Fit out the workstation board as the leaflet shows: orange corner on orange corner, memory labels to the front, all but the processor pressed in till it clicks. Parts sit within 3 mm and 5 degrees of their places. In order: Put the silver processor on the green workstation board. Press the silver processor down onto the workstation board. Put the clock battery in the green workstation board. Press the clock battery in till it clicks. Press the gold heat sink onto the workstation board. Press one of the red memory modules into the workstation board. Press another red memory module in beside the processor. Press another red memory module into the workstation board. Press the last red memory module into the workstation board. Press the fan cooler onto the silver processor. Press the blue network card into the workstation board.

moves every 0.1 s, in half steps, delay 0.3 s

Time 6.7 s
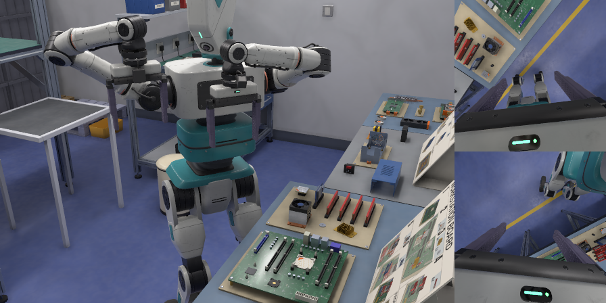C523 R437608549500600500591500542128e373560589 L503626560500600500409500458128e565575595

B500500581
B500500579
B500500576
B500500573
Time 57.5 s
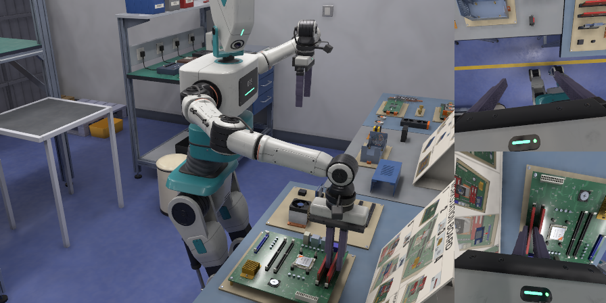C523 R561679480500600500410500545013e496604516 L567626661500600500464500407128e582580731

R500474500
R502452504
R505432515500500500507e497464500
R512430539
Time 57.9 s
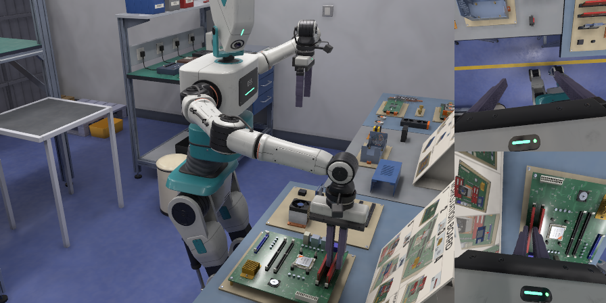C523 R561677480500600500410500545013e496603516 L567626661500600500464500407128e582580731

R522440564
R528458581
R529472591
R532486597501500501500
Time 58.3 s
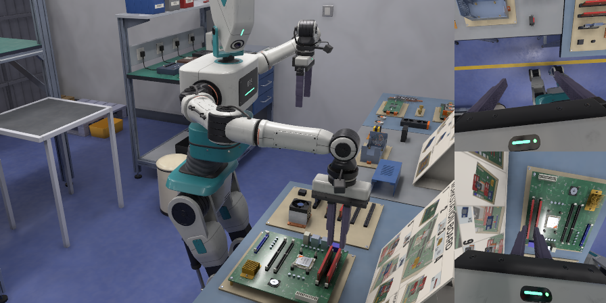C523 R563664486500600499410501545020e494597516 L567626661500600500464500407128e582580731

R534494598
R532502600
R531506598
R532510597
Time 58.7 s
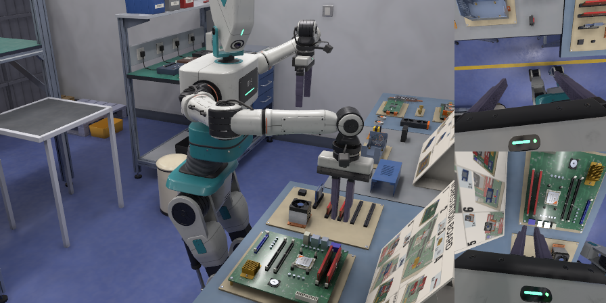C523 R571658508500600499411500545020e496594517 L567626661500600500464500407128e582580731

R532514597
R532520597e542496520
R532522597
R532524594
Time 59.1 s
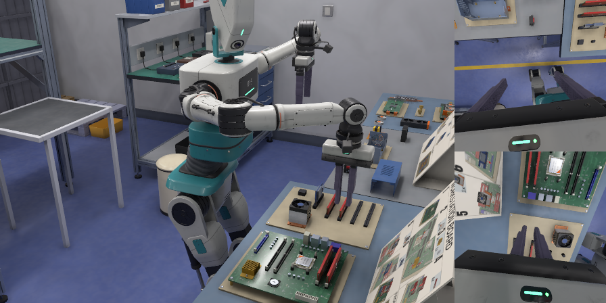C523 R578660530500600499411500545020e503594520 L567626661500600500464500407128e582580731

R531530593
R529534588503500500500
R525538579
R518538553
